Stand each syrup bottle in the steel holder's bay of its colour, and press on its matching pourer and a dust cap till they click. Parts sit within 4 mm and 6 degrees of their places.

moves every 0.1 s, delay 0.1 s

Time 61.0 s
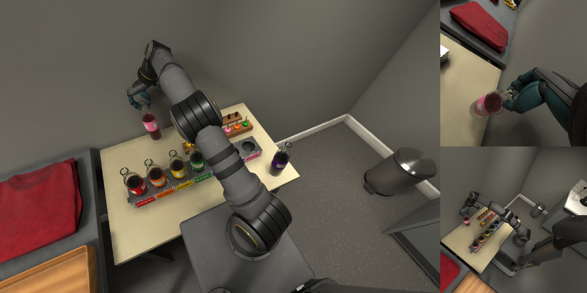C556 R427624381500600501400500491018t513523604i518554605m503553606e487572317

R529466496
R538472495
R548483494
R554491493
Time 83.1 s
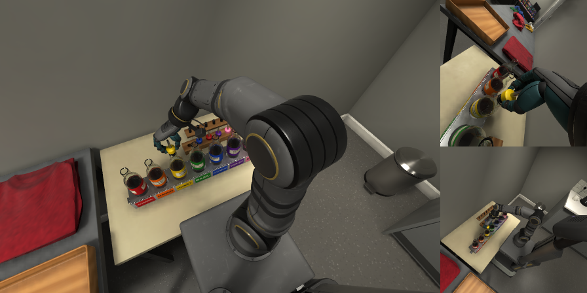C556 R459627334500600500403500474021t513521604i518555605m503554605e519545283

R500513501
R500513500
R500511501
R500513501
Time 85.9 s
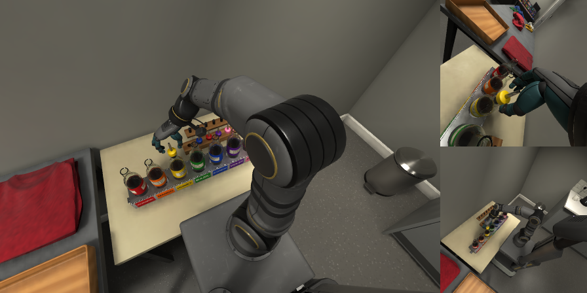C556 R460625335500600500403500474043t513511605i518566606m503567606e519545283

R519514554500505500500
R521518558500505500500
R521521558500506500500e475517540
R520527555500506500500
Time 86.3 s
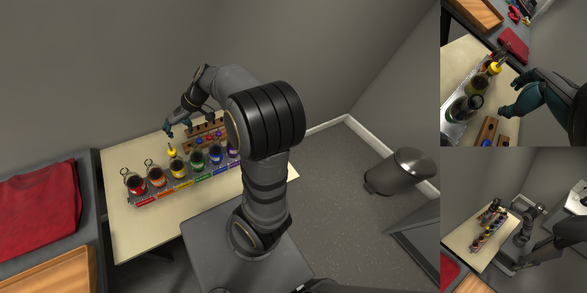C556 R467629356500600500402500480050t513508605i518571606m504571606e509550298

R518534550501506500500
R515542541501506500500
R512547532501506500500
R508547521
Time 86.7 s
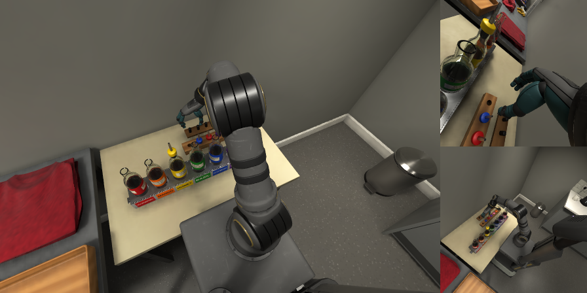C556 R473642373500600500401500487050t513508605i518571606m504571606e504559312

R505543512501503500500
R502534505500502500500
R501525502
R500514501
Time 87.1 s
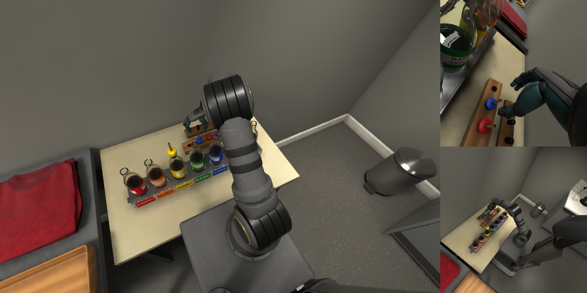C556 R475655377500600500400500490050t513508605i518571606m504571606e502564318

hold
hold
hold
R501512499t500501500i500499500m500497500
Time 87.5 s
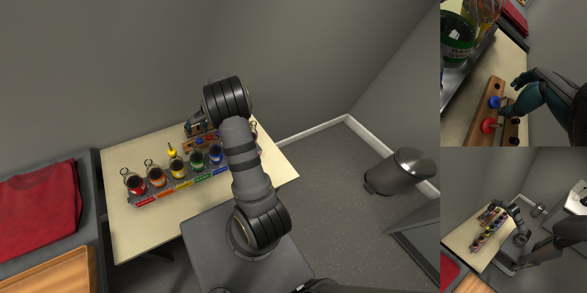C556 R475659377500600500400500491050t513508605i518571606m504571606e502566320

R501526499t500503500i500496500m500495500e494512509
R501536499m500495500
R500535500t500503500i500496500m500495500
R500525500t500503500i500495500m500494500
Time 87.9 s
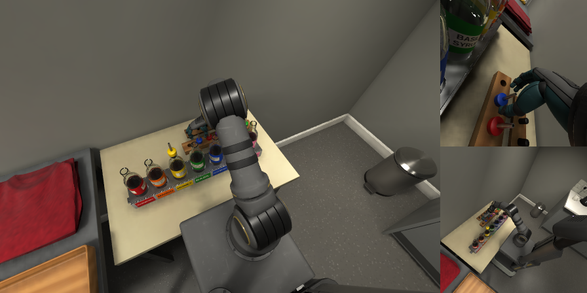C556 R475669377500600500400500491043t513510605i518567606m504565606e500571324

R500515500t500503500i500495500m500494500
Rt500504500i500494500m500494500
R501502500t500505500i500494500m500494500
Rt500505500i500493500m500494500
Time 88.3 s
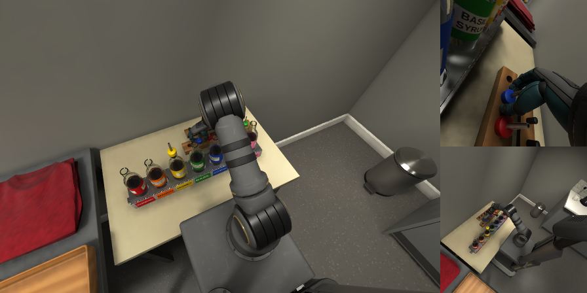C556 R475673377500600500400500491032t513514605i517560606m504558606e500573326

Rt500506500i500493500m500494500
Rt500506499i500493499m500494499
Rt500504499i500497499m500499499
Rt500511498i500493498m500496498
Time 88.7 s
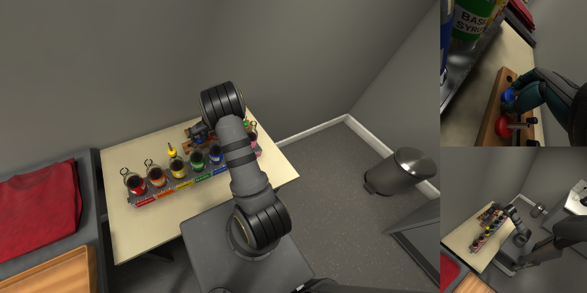C556 R475673377500600500400500491024t513518605i518555606m504553606e500573326

Rt501520495i500487496m500493497
Rt502527491i499482493m500491496
R500499500m500491496
R500494500t503527491i499482493m500490496
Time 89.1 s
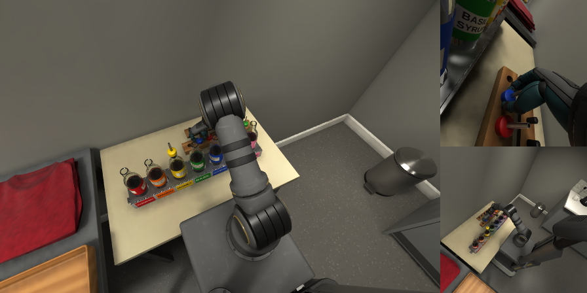C556 R475673377500600500400500491021t513520604i517554605m503553605e500573326

R500487500t503526491
R501477500
R501468500
R502459498
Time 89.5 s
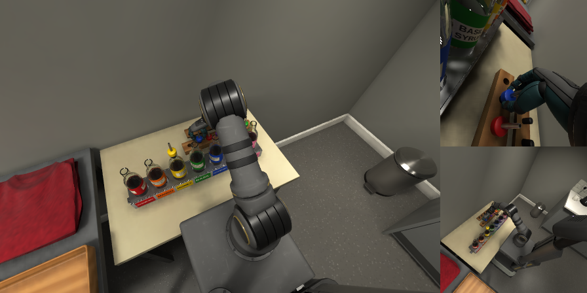C556 R475668377500600500400500491021t513520605i519554605m503553605e501571324

R504452495
R508447489
R512444484500500500500
R517446477
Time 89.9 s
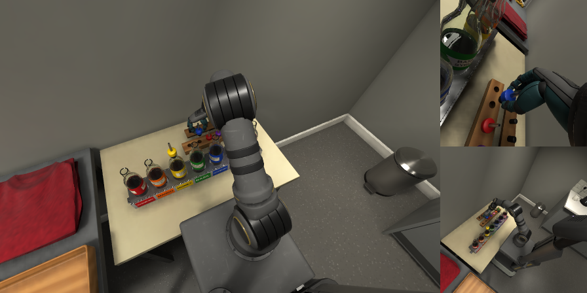C556 R477651374500600500400500491020t513520605i519554605m503552605e503562317

R521449472
R524454468
R526457465
R526462466
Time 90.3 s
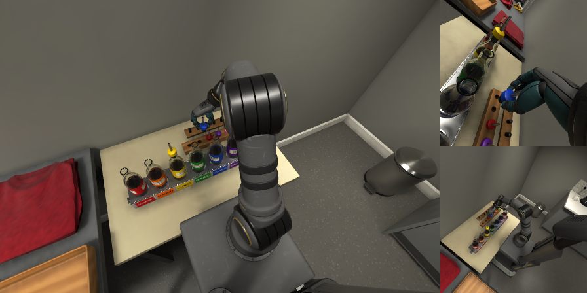C556 R484633364500600501400500491020t513520605i519554605m503552605e511551302

R525465467
R521472472
R517479477
R511492486
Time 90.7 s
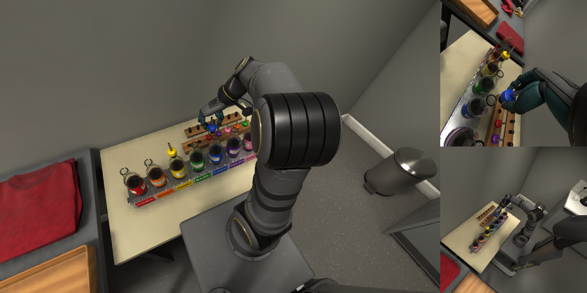C556 R492621353500600501400500491020t513520605i519554605m503552605e520546287

R506503494
R502507499
hold
hold
